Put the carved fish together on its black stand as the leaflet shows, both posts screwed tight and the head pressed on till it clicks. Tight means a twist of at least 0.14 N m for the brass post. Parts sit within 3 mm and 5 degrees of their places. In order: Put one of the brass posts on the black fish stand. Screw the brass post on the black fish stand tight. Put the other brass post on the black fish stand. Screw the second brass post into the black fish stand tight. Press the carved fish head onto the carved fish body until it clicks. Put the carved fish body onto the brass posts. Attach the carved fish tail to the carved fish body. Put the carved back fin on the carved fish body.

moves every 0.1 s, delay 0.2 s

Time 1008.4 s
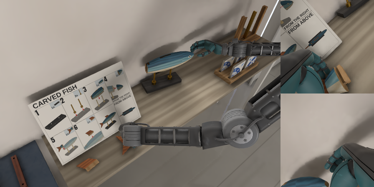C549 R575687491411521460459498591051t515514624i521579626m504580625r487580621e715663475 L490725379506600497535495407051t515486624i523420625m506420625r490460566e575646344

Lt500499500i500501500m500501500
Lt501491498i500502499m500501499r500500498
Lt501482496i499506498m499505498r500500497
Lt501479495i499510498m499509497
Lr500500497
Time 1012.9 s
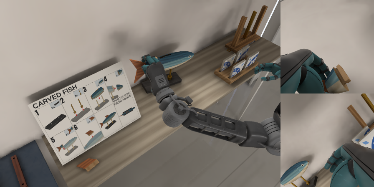C549 R647687448403521489489498599051t515514624i521579626m504580625r487580621e764623432 L507638409456532584515595471034t515477624i523428625m506428625r490458556e614663346

L507472512513499507500e501501504
L508470513514499507500e501503509
L506474511512499506500t500478494i500511497r500499500e500503511
L503486506507499503500e500501507
hold
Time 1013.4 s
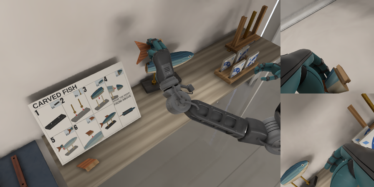C549 R647687448403521489489498599051t515514624i521579626m504580625r487580621e764623432 L510622416451506587503600495034t514477624i523428625m506428625r490457556e614664348

hold
hold
hold
hold
R500502500 L500502500
R500507500e500506500 L500506500e500506500
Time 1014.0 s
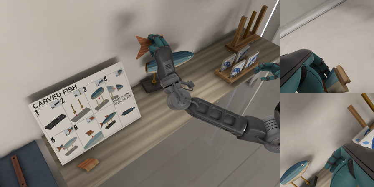C549 R647687448403521489489499599051t515514624i521579626m504580625r487580621e764623432 L510622416451505587503600496034t514477624i524428625m506428625r490457556e614664349

R500512500e500512500 L500511500t502478494e499513500
R500516500e501516500 L500516500e499518499
R500519500e500519500 L500519500e499520500
R500523500e499522501 L500523500e500521501
R500526500e498524501 L500526500e501521501
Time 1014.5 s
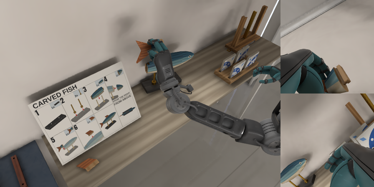C549 R647695448403521489489499599051t515514624i521579626m504580625r487580621e763630432 L510629416451505587503600496034t514477624i524428625m506428625r490457556e614670349

R500525500e499523501 L500525500e501521501
R500522500e500522500 L500522500e500521500
R500520500e500520500 L500520500e499521500
R500520500e500520500 L500520500t503478494e500521500
R500520500e500520500 L500519500e499521500
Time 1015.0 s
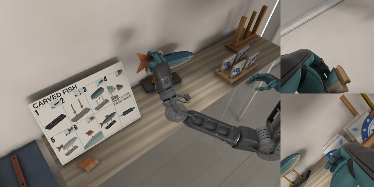C549 R647707448403521489489499599051t515514624i521579626m504580625r487580621e763642432 L510642416451505587503600496034t514477624i524428625m506428625r490457556e615682349

R500520500e500521500 L500520500e499521500
R500521500e500521500 L500522500e500521500
R500521500e500521500 L500521500e500521500
R500521500e500521500 L500521500e500521500
R500520500e500520500 L500520500e499521499
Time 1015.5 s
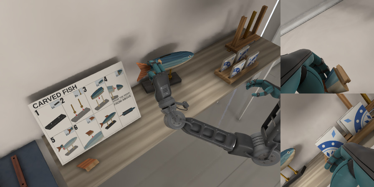C549 R647719448403521489489499599051t515514624i521579626m504580625r487580621e763654432 L510653416451505587503600496034t515477624i524428625m506428625r490457556e615693350

R500520500e500520500 L500520500e499521499
R500521500e500521500 L500521500e500521500
R500521500e500521500 L500521500e500521500
R500521500e500521500 L500520500e500521500
R500521500e500521500 L500521500e500521500
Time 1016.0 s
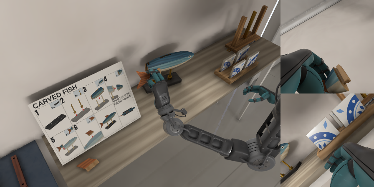C549 R647730448403521489489499599051t515514624i521579626m504580625r487580621e763665432 L510664416451505587503600496034t515477624i524428625m506428625r490457556e615705349

R500521500e500521500 L500521500e500521500
R500521500e500521500 L500521500e500521500
R500520500e500521500 L500520500e499521500
R499520500e500521499 L500520500e499521500
R500519500e501519499 L500518500e499521499
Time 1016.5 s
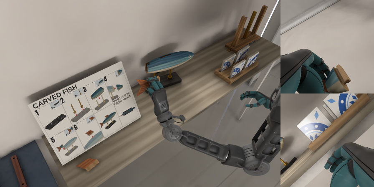C549 R647742448403521489489498599051t515514624i521579626m504580625r487580621e763677432 L510676416451505587503600496034t515477624i524428625m506428625r490457556e615716349

R500515500e502517499 L500515500e498520498
R500510500e502511499 L500510500e498514499
Re500505500 L500505500
hold
hold
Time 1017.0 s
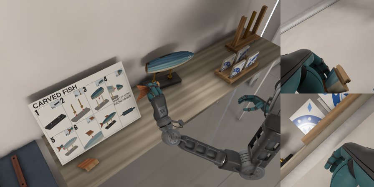C549 R647748448403521489489499599051t515514624i521579626m504580625r487580621e764684432 L510682416451505587503600496034t515477624i524428625m506428625r490457556e614725349

hold
hold
Re501502504
Re504507517
Re505512530
Re504514537
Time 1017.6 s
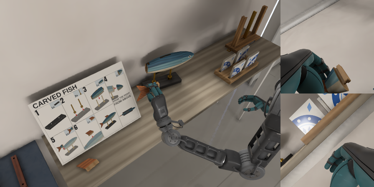C549 R647748448403521489489499599051t515514624i521579626m504580625r487580621e764685435 L510683416451505587503600496034t515477624i524428625m506428625r490457556e614725349

Re502515539
Re499515541
Re496515541
Re492515541
Re489516541
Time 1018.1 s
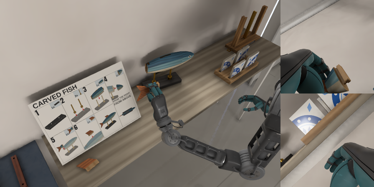C549 R647748448403521489489499599051t515514624i521579626m504580625r487580621e765693456 L510683416451505587503600496034t515477624i524428625m506428625r490457556e614724349

R499501500e487515540
Re484514538
R500500500500500499500e482513536
Re483511530
hold
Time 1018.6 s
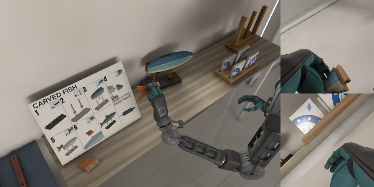C549 R647748448403521489489499599051t515514624i521579626m504580625r487580621e758700477 L510683416451505587503600496034t515477624i524428625m506428625r490457556e614724349

R500501500
hold
R500500500
hold
L506498506501500502500e503500500
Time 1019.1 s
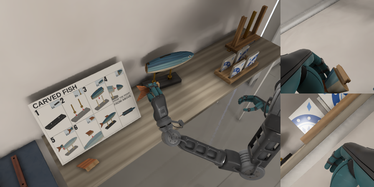C549 R647748448403522489489499599051t515514624i521579626m504580625r487580621e755702481 L510683416451505587503600496034t515477624i524428625m506428625r490457556e614725349

L518496515504501503500e510501501
L524496522506502504500e512501503
L520495524506502503500e507501505
L511495525505501502500e500501505
L505494526503501502500e493501505
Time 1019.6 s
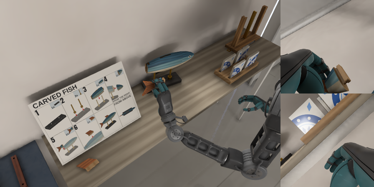C549 R647748448403522489489499599051t515514624i521579626m504580625r487580621e755702481 L519680425453495588498600504034t515477624i524428625m506428625r490457556e618725350

L500494525502501501500e488500503
L497494522e485498501
L493495521500500499500e482497499
L489494523498500499500
L485494524497500498500
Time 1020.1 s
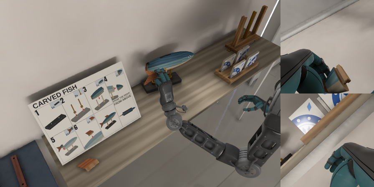C549 R647748448403522489489499599051t515514624i521579626m504580625r487580621e755702481 L518677438454493588498600507034t515477624i524428625m506428625r490457556e611725352

L483494523497500498500
L478494525496499498500
L468493529495499498500
L467497527495499498500
L476505519495499499500
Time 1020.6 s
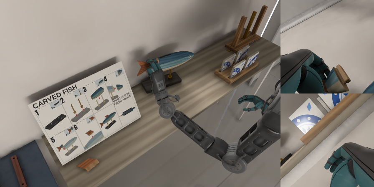C549 R647748448403522489489499599051t515514624i521579626m504580625r487580621e755702481 L507674451453500588501600500034t515477624i524428625m506428625r490457556e596721358

L488510510
hold
hold
L499500500
L499500500
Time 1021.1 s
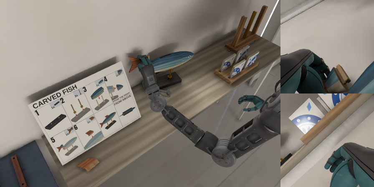C549 R647748448403522489489499599051t515514624i521579626m504580625r487580621e755702481 L500677457453504588502600496034t515477624i524428625m506428625r490457556e590719361

L501501501499499499500
L502503502498498500500
L502505502
L502505502
hold
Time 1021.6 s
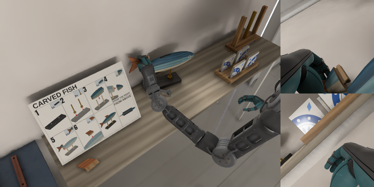C549 R647748448403522489489499599051t515514624i521579626m504580625r487580621e755702481 L500678457451506587502600494034t515477624i524428625m506428625r490457556e591720361

L500501500
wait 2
L500500500
L500501500
L501502500500499500500
L501504500
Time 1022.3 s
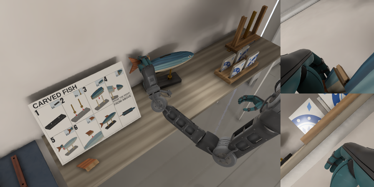C549 R647748448403522489489499599051t515514624i521579626m504580625r487580621e755702481 L501679458451506587502600494034t515477624i524428625m506428625r490457556e591720361

L501505500t503477493i499510498
L500505500
L500505500
L500504500
hold
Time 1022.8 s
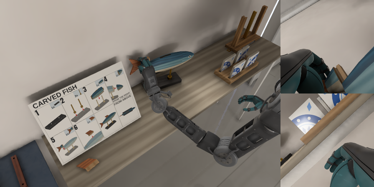C549 R647748448403522489489499599051t515514624i521579626m504580625r487580621e755702481 L501681458450506587502600494034t516477624i523428625m506428625r490457556e593720362

L500501500
hold
hold
L501505500500500501500
L501511500
L500514500501501501500
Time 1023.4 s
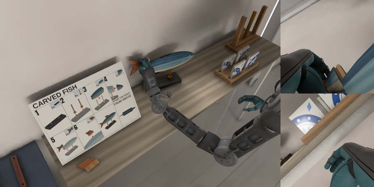C549 R647748448403522489489499599051t515514624i521579626m504580625r487580621e755702481 L501682458450506586502600494034t516477624i523428625m506428625r490457556e593721362

L500513500
L500513501500501501500
L500513501
L500510500500500501500t501478494i499511498
L501507500
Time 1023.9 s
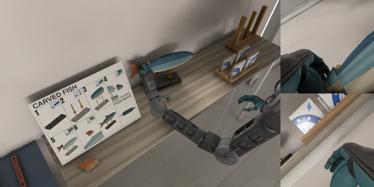C549 R647748448403522489489499599051t515514624i521579626m504580625r487580621e755702481 L501690458451504587499600495034t516477624i523428625m506428625r490457556e595721364

L500504500
hold
L500501500
hold
Lt501484496i500509498m500508498
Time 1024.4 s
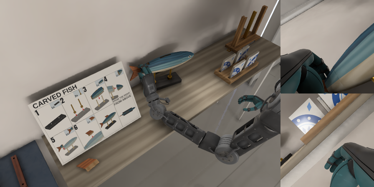C549 R647748448403522489489499599051t515514624i521579626m504580625r487580621e755702481 L501692458451504587499600495034t516477624i523427626m506428625r490457556e595722365

Lt500494499i500503499m500503499
Lt500501500i500499500m500499500
Lt500503500i500497500m500497500
Lt500505500i500495500m500496500
Lt500513500i500489500m500489500r500502504
Lt499511500i500491500m500492500r500501505
Lt499506500i500496500r500501505
